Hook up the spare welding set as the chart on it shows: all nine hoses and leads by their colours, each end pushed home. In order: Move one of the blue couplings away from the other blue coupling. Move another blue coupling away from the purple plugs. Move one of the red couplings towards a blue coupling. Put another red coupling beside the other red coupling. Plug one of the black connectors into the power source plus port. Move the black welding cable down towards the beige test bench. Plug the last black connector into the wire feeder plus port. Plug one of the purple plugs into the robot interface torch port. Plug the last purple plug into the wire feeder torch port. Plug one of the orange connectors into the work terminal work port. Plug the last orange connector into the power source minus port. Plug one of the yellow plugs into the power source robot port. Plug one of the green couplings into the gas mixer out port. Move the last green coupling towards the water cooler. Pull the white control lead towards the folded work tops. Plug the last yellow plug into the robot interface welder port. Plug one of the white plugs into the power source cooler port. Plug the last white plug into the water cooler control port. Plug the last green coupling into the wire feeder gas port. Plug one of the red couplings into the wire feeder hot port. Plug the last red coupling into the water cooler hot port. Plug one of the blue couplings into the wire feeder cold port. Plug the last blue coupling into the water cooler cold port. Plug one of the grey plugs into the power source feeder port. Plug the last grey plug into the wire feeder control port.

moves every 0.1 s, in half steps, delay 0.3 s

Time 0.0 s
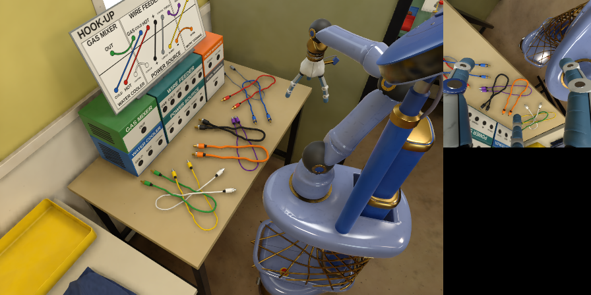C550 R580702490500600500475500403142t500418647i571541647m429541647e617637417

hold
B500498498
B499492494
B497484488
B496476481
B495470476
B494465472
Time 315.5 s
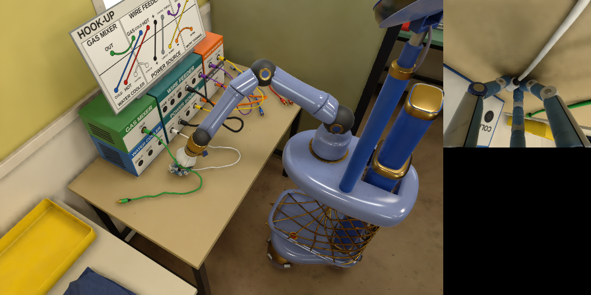C550 R444774451448586502497500400011t500479649i506508647m493507647e534672480

Ri491478489m509478489
Rt500520492i490478487m510478488
R500506502500500500500
R500502504t500517493i496496497m505495497
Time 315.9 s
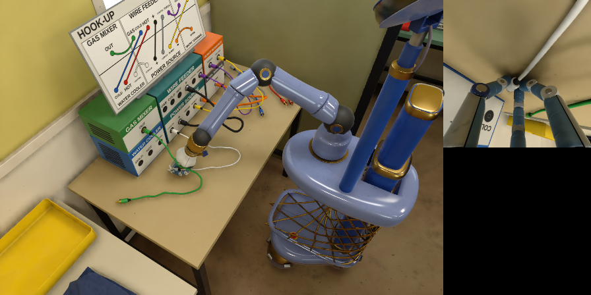C550 R445774451448586502497500400010t500480651i507507646m493507647e534672480

R498478504t500530485i482488487m520487485e507494513
R498452502t500541475i470481473m531480471
R500436500t500542472i467476465m534476464
R502440500i467474464m534474463
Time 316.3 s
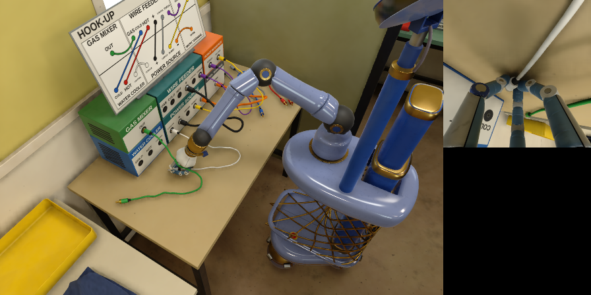C550 R445774451448586502497501400010t500479651i506507646m493507647e534672480

R500464500m534475464
R500488500i468475466
hold
hold
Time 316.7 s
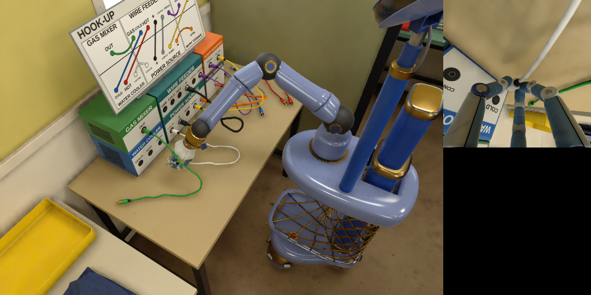C550 R445761451448585502497500400009t500482649i504509645m494509646e538667482

hold
R515500526
R531498553498502500500
R537494572492518503500
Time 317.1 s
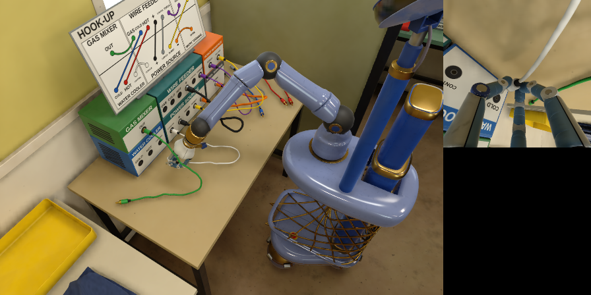C550 R444761451448586502497500400009t500482649i504509645m494509646e539666482

R529494571483538508500e535466514
R505492547476558514500e516474484
R479492526474568517500e494488461
R451502523480552516500e477516473
